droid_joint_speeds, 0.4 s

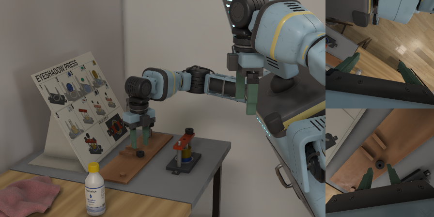R joints 121 48 -85 96 92 -96 -79, 539 -274 61, 0 0 -100, -80 -60 0, 40. L joints 18 133 65 111 -30 106 -119, 284 231 370, 0 0 -100, 0 100 0, 110. Torso joints 376. Base. Camera 519 1249 693, -4 -95 -31, -100 4 -1

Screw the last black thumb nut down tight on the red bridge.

[0.01, 0.01, -0.02, 0.01, 0.00, 0.03, -0.09, 0.64, 0.01, 0.01, 0.01, -0.02, 0.01, 0.01, 0.00, 0.00, -0.005, 0.000, 0.000, 0.000]
